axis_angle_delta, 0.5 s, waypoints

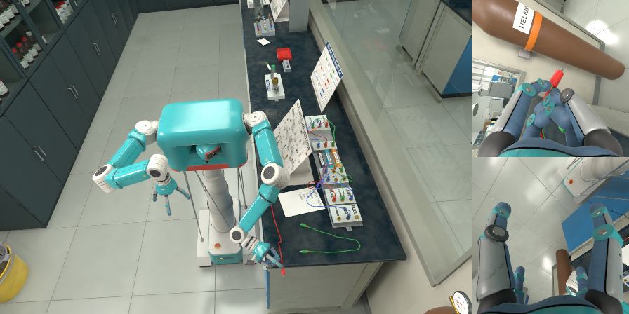R 402 -120 1176, 0 0 -100, 0 100 0, 126, tips 0 -73 123, 72 0 123, 0 72 123, -72 0 123. L 645 316 993, 59 76 -27, 69 -64 -33, 0, tips 0 -18 96, 7 0 124, 0 17 68, -8 0 124. Base. Camera 1140 227 2226, -67 -5 -74, 2 100 -8

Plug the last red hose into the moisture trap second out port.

right position: -0.1 0.0 0.1; rotation: 0.16 -0.95 0.27 0.1; thumb: 0.0 0.0 0.0
left position: -0.2 0.0 0.0; rotation: 0.02 -0.99 -0.12 0.1; thumb: 0.0 -0.6 -1.1; index: -1.0 0.0 -0.6; middle: 0.0 0.1 1.1; ring: 1.0 0.0 -0.5
base: 6.9 0.0 0.0
